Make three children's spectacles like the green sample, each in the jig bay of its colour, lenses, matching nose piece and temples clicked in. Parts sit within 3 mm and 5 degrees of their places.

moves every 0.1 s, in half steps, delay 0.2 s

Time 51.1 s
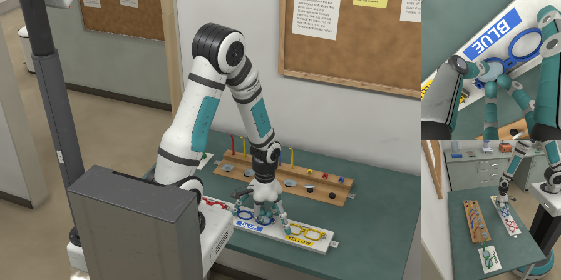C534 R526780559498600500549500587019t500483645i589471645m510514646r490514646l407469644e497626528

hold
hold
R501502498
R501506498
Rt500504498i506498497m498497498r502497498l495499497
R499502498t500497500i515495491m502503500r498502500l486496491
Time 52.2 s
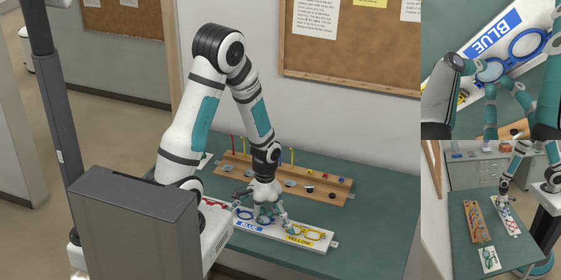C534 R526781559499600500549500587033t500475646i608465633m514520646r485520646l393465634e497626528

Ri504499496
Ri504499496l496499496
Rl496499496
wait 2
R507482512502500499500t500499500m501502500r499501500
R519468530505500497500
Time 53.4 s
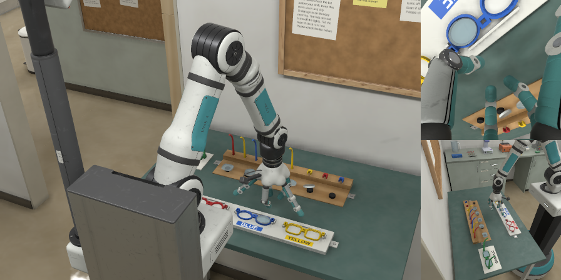C534 R537775579503600507549492587039t500473646i611464631m517522647r484522646l391464632e498628531

R554502593512500495500
R539506571
R525508544
R513504520502500499500
hold
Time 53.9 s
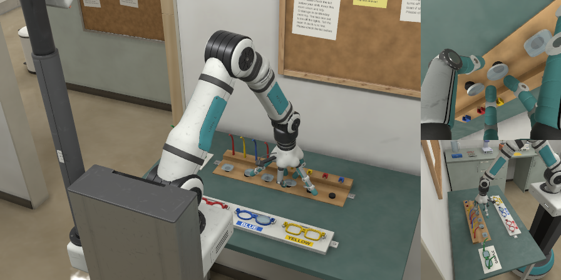C534 R550776601506599513549485586039t500473646i611464631m517523647r484522646l391465632e504636541

R499498498
hold
R500500500t500501500i502499498m499499500r501499500
R504512507496498501500t500502499m498498499r501498499l497499497
R509522513493496502500t500501500m499499500r500499500
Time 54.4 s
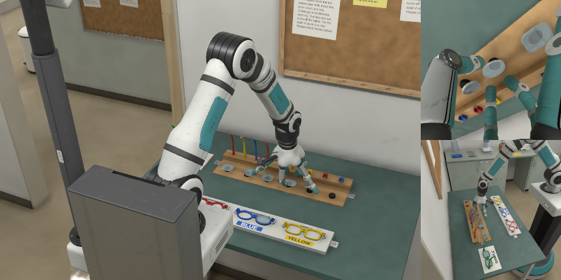C534 R550777602507599514549484586039t500473646i611464631m516522647r484522646l391465632e504637542

R508524510493496502500t500502499m499498499r501498499
R505518505495498503500t500505498i499500500m497496498r503496498l499500499
R501508502488498507500t500499501i503499497m500500501r500500501l496499496
R501498502481498509500m501501501l496499496
R501496502488500507500i503499498l496499496
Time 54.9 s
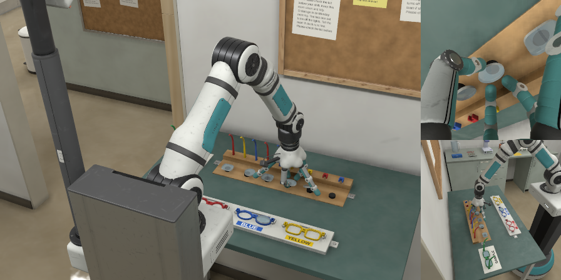C534 R552782604504600508547491588031t500477645i609465633m514519645r486519645l391465633e507642546

Ri503499497
Rr500501500
Rt500502500m499499500r502498500l496498496
Rt500505500m497496500r504495500
Rt500505500
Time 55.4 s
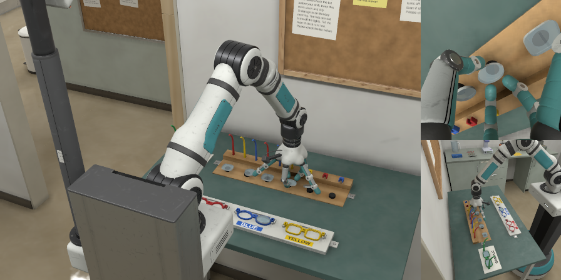C534 R552782605500600501547500588037t500473647i613463629m515521647r485521647l391465633e508645549

Rt500505500m497496500r504495500
Rt500505500m497496500r504495500
Rt500501500m497496500r501499499
Rm498498500
Rt500505497i498500501m498497498r503495497
R499498496501500498500t500508496i495502504m497496497r504493497l500501500
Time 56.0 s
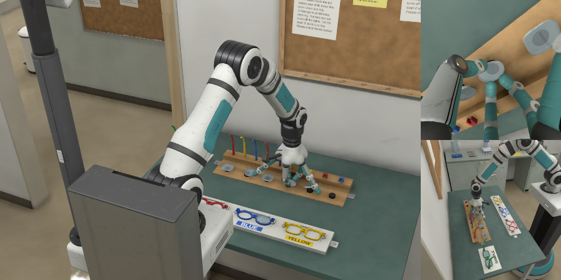C534 R552781605500600501547500588025t500479648i613463629m512516647r489516648l390464632e508645549

R496490491510500494500i494502505r504494498l502501502
R493480486519500491500i495502504m498497498r503495498l503501503
R493474481t500505498i495502504m497496498l504501503
R491476481t500506497i494502505m497496497r504495496l504501503
R495488488500500500500t500507497i494502504m497495497r505494496l504501503
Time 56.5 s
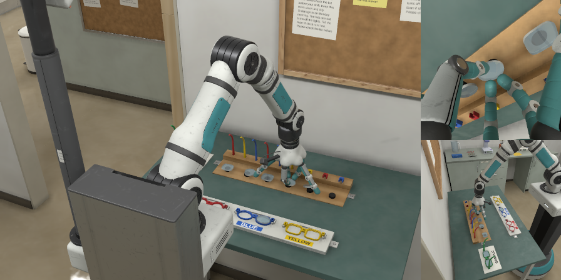C534 R551778603505599509547490588018t500483646i606466634m510514646r490513646l394466635e505639544

Ri494502504l506502504
R499498498i493502504m496495497l506502504
Rt500508496i494502504l505502503
Ri495502503l505502503
Ri495501503r505493496l505502503
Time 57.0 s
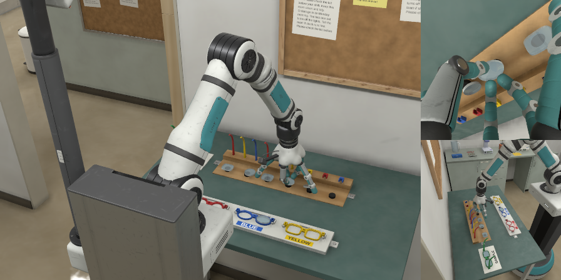C534 R550777601505599509547490588018t500482646i597469640m511514646r491513646l402468640e505638543

R490496489i495502503m496494496l505501503
R472490472498498501500t500509495i495501503l504501502
R447486451i496501502
R426488430496496501500
R412492418493496502500l502501501
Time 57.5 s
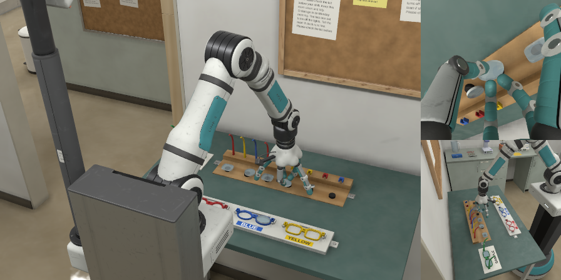C534 R546775597504600508546491588018t500483646i591471644m510514646r491513646l408470644e503636541

R409496415493496504500
R409498415491496504500
R411502416491496504500
R427508433493496504500
R454516455
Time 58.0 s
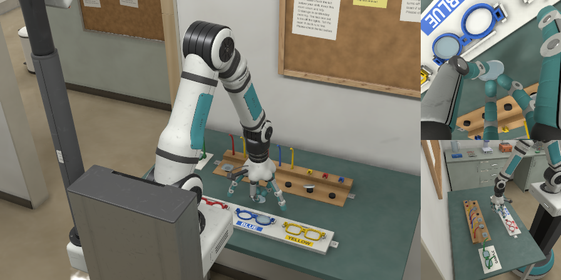C534 R521774575502600502543497590018t500483646i589471645m511514646r491513646l410471645e491625531

R477516477
R492508492
R499500496499500502500
hold
hold
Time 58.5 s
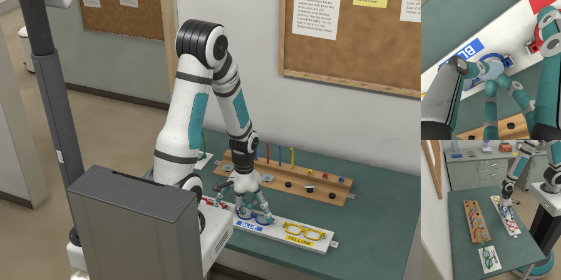C534 R512777566501600500541500591018t500483646i589471645m511514646r491513646l410471645e488623529

R501504498
R499510498
R501510498
R501508498500498500500
R501508498
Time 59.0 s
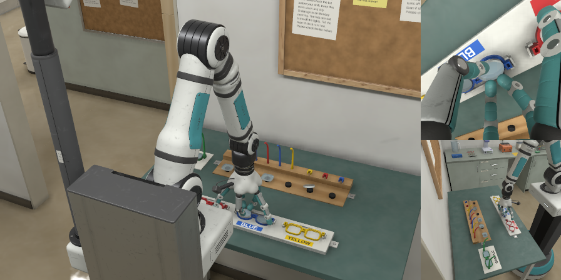C534 R512779566500600499541501591018t500483646i589471645m511514646r491513646l410471645e488624530

R501512498
R501512498
R499516498
hold
R499512498
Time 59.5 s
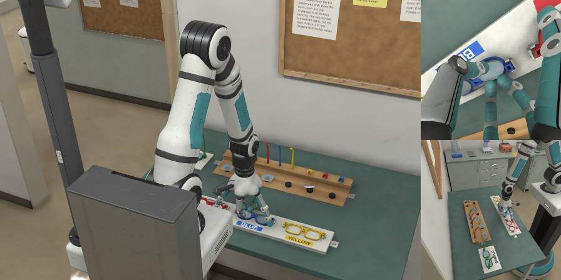C534 R512781566500600499541500591018t500482646i589471645m511514645r491513646l410471645e490625532

R499506498
R499498498
R499494498
R499490498
hold
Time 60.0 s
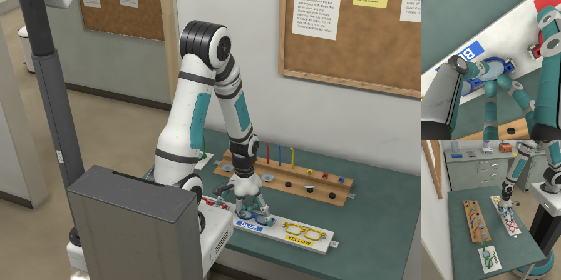C534 R512781566500600499541501591018t500483646i589471645m510514646r490513646l410471645e489625532

hold
hold
R499502498
R499506498t500508496l501500500
Rt500505497i506498497m498497498r503496497l495498497
Rt500497500i516495491m502502500r498503499l487496492
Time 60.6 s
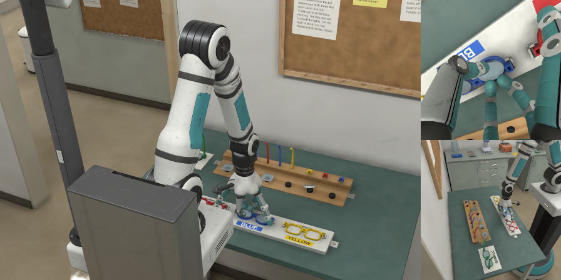C534 R512780566500600499541501591018t500483646i589471645m510514646r490513646l410471645e489624531

Rt500493501i517494489m504506501r495507500l483494489
Rt500492501i518494487m505506501r494508500l484495489
Rr496506501l488496490
hold
Rm500501500
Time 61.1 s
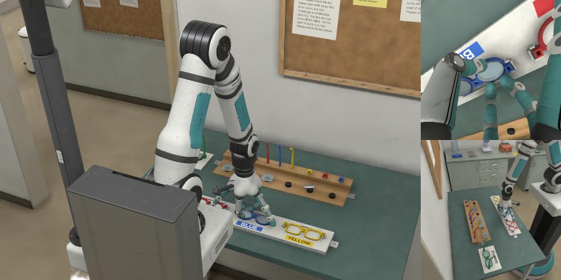C534 R512781566500600499541501591032t500476646i609464632m514519646r486519646l392465634e489625532

hold
hold
R507484512501502498500t500497500m502503500r498503500
R516470531502502499500
R530472564505502497500m502502500
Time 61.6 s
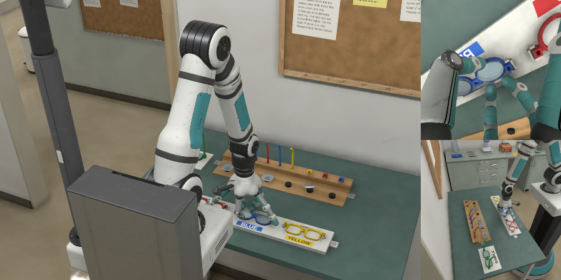C534 R512779567501600499541500591036t500474646i612463630m515521646r485521646l388463629e489624531

R545482595507504498500
R551490609509504498500
R551496609509504496500
R549500604509504496500
R545504595509504496500
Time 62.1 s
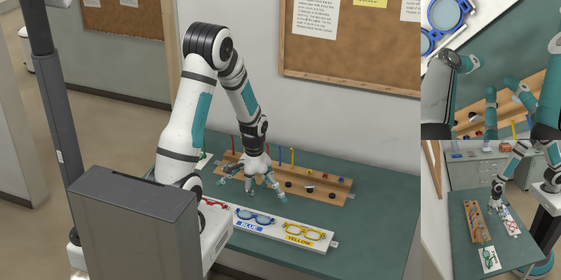C534 R524775593503600505544494589041t500472646i612463630m517523646r483523646l388463629e492629539

R535506571
R523508546
R511504520
R503500503
R501498498
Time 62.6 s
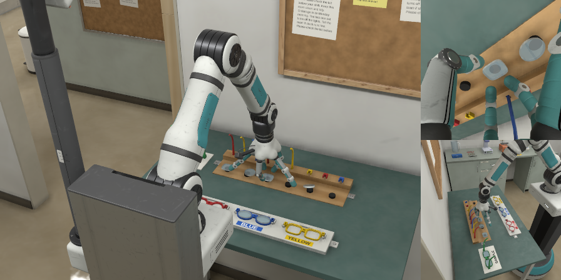C534 R532777610505600509546490588041t500472646i612463630m517523646r483524646l388463629e496637547

hold
R501500498
R503510505502498501500
R507522512
R506524510500498500500
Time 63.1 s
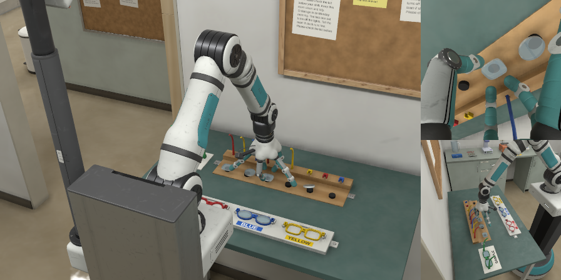C534 R532778611505599510545489589041t500472646i612463630m517523646r483523646l388463629e497638548

R505518505498498501500
R503506503490500506500
R503496503483500508500
R502496501488500505500
R501498498495500503500
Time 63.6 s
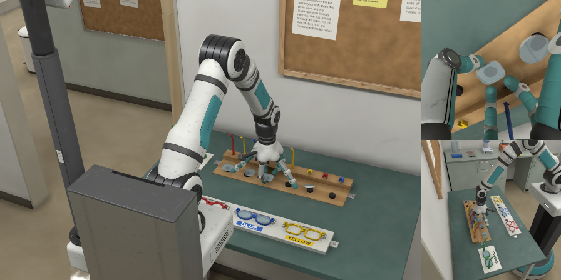C534 R533782613502600504545495589041t500472646i612463630m517523646r483524646l388463629e499642552

R499498496
hold
Rt500501500m499499500r500499500
Rt500504500m497496500r502496500
hold
Rt500504500m497496500r503496500
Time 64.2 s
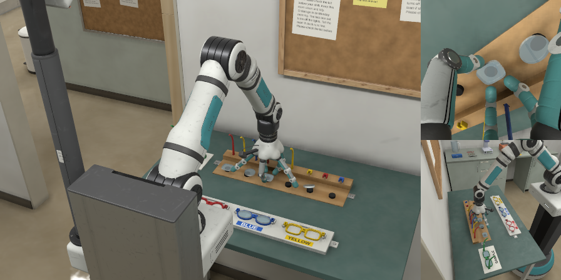C534 R533782613500600500544500590040t500472646i612463630m517523646r483523646l388463629e499644553

Rt500504500m497496500r503496500
Rt500504500m497496500r503496500
Rt500504500m499500500r502498500
Rt500503498m498498498r502498498l500500501
R499498496502500499500t500504497i498501502m497496497r503497497l502500502
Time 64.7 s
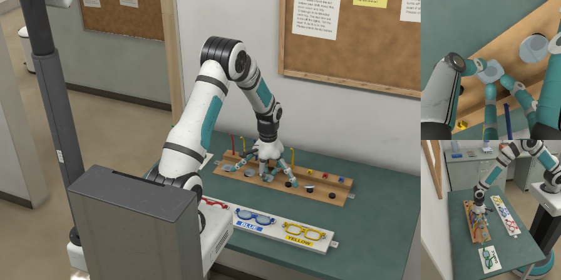C534 R533781613500600500544500590029t500478647i612463630m513518647r486518647l388463629e499644553

R498490493510500494500i496502503l504501504
R495480488517500490500t500504498i495502504m497495498r503496498l506502505
R493474481514500493500t500505498i496501504l506502505
R491476479t500506498i498501502m497495498r503495498l506502505
R495486486t500507497i499500501m496494497l506502505
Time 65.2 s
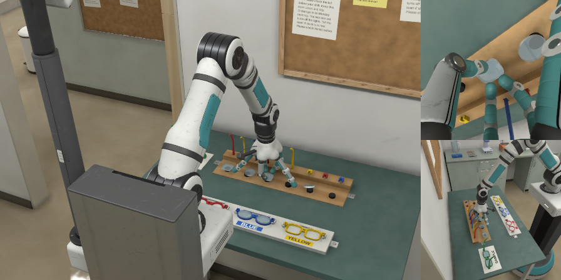C534 R532778611505599509544490589024t500480645i605466636m511516646r488516645l393465634e497638548

Rt500508497i497501502r504494498l506502504
Rt500508496m495493496r505494497l506502504
Ri497501502l506502504
R502496494i495502503l506502504
R507492475i494502504l507502504
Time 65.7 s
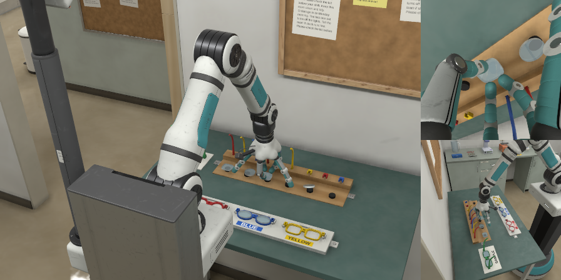C534 R532777610505599509544490589023t500480646i602467638m511516646r488516646l400467639e496636547

R512488447498500501500
R521488415i495501503l504501502
R529490392496500501500i497501501l503501501
R532494382495500503500
R532496382495500503500i498501501l502501501
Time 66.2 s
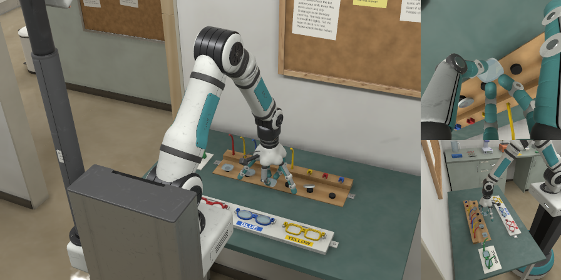C534 R535775596504600508544491589023t500480646i595469643m511516646r488516646l408470644e497633541

R532498382494500500500i496501502
R530500382494500500500
R529502384493500502500
R528504389493500502500
R519512420
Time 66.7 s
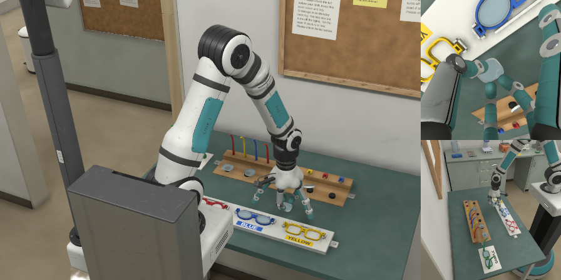C534 R545774560502600503544496590023t500480646i590471645m511516646r488516646l411471645e501626524

R512518456
R505512481
R502504494498500499500
hold
R498498499498500499500
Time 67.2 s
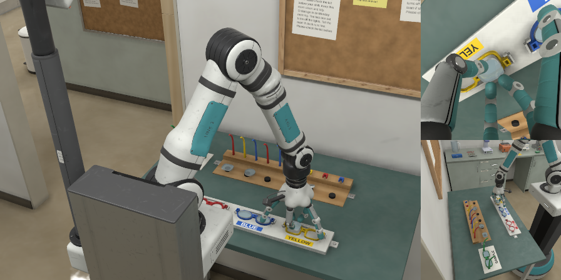C534 R548777548501600502544498590023t500480646i590471645m511516646r488516646l411471645e505626520

hold
hold
R501504498
R501508498
R501508498
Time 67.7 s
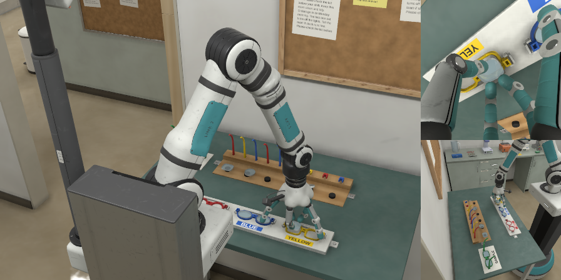C534 R548778548501600500544499590023t500480646i590471645m511516646r488516646l411471645e505627521

R501508498
R499510498
R499512498
R498512499
R498516499
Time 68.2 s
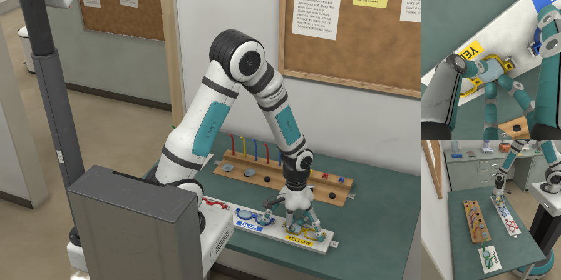C534 R548780548501600500544499590023t500480645i590471645m511516646r489516646l411471645e507628522

hold
R501512498
R501506498
R499498498
R499492498
R499490498
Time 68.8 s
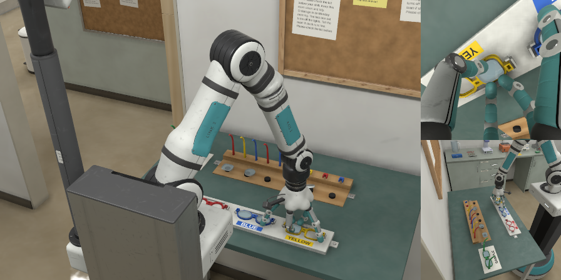C534 R548781548501600500544499590023t500480645i590471645m511516646r489516646l411471645e507628522

R501492498
hold
hold
R501502498
R501506498
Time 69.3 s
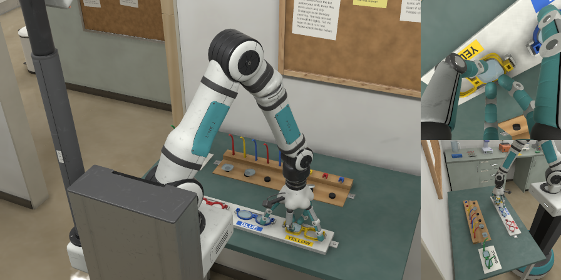C534 R548779548501600500544499590023t500480645i590471645m511516646r489516646l411471645e506628521

Rt500504498i506498497m498497498r502497498l494498497
Rt500497500i513496492m502503500r498502500l487496492
Rt500492501i516495490m505507501r495506501l482494489
Rt500491501i518494487m506507501r494507501l484495489
R498500499t500494501m504505501r496505501l489496491
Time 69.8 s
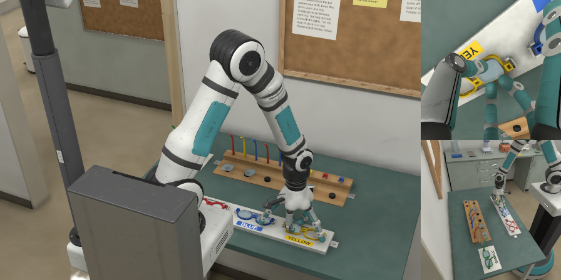C534 R548780548501600500544499590028t500477646i600467639m513518646r487518646l399467639e507628522

Rl494498494
hold
R499498498l496499496
Rl496499496
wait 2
R504484509498498499500t500501500r500499500
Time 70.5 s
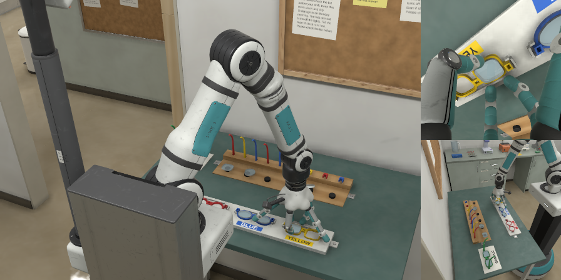C534 R548781548501600500544499590040t500471647i612463630m517523647r484522647l391465633e507628522

R508472523494496498500t500504499i499500501m498497499r502497499l497499497
R518472555487494501500t500501500i500500499m499499500r501499500l496499496
R531480585481492503500t500502499m499498499r501499499
R535490601477490502500t500505498i499501501m497496498r503496498l498499498
R536498603475488501500t500501500i502500498m499500500r501500500l496499496
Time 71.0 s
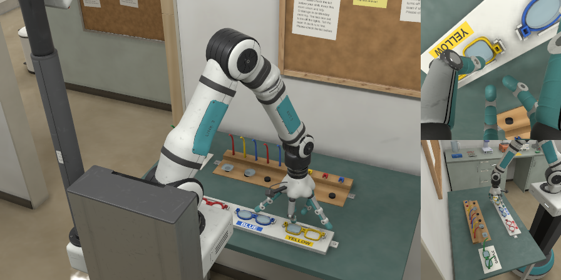C534 R552775560501600491540508591036t500474646i610464631m516521646r485521646l391465633e506630528

R535500603474488503500t500503499i502500498m498498499r502498499l497499497
R535500601476490504500t500497501m501502501r498502501l498499498
R535504594481492503500t500498501
R531508585485492502500i505498495
R525510563491494502500i505498495m501501501l496499496
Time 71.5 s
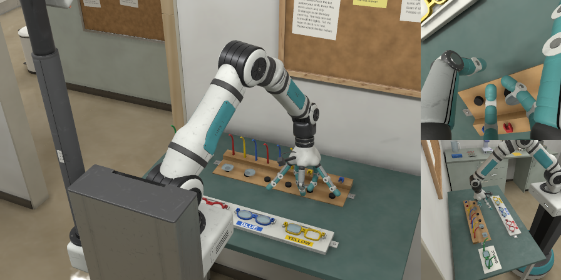C534 R562775588500595468530531590034t500475646i608465634m514520646r485520646l392465633e512649549

R517510536
R508506515i502499498
Rl498499498
hold
Ri504499496
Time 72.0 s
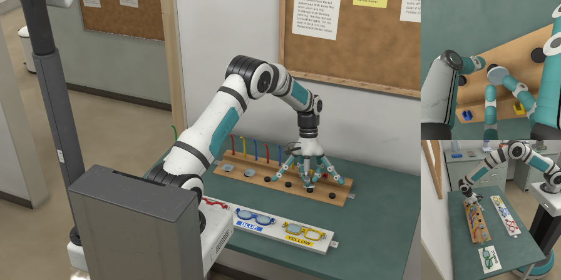C534 R566778598500593464528535590036t500474646i608465633m515521647r485521646l392465633e515659556

R500500500
R502506509494500498500l496499496
R504514518488500497500
R502520515490500497500l497499498
R501516504494500498500
R501508498l496499496
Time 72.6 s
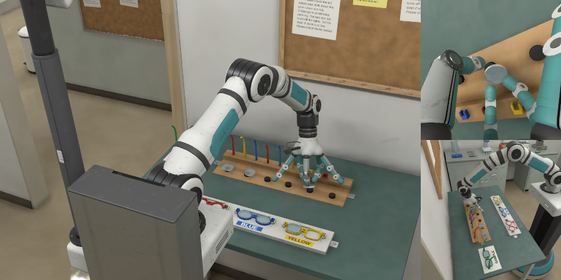C534 R567780600501591459528539588036t500474646i608465633m515521647r484521646l392465634e515665559

Rr500501501l496499497
hold
R499502496r500502501
Rt500503500m498497500r502499501
Rt500504500m497496500r503497500
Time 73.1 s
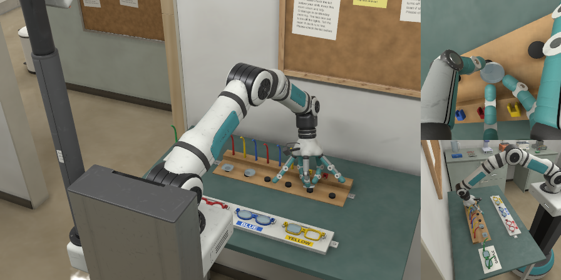C534 R567781601502591458529540587035t500474646i608465633m516521647r485520646l387463629e515666560

Rt500504500m497496500r503497500
Rt500504500m496496500r504497500
Rt500504500m498498500r503497500
Rt500502499m498498498r502499499
Rt500505497i502499498m496495496r504496497l501500501
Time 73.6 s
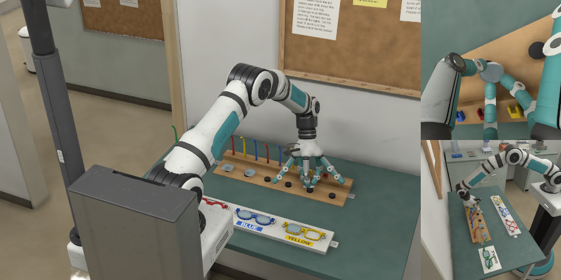C534 R567782601501591458529540587027t500479647i608465633m513517648r487517647l389464631e515666560

Rt500509495i498500501m494492495r506493495l505501504
R499490496i496501504l507502506
R497474495i495502504m494493496l507502506
R494466490i496501503r506494496l506502505
R491468481i496501503l505502504
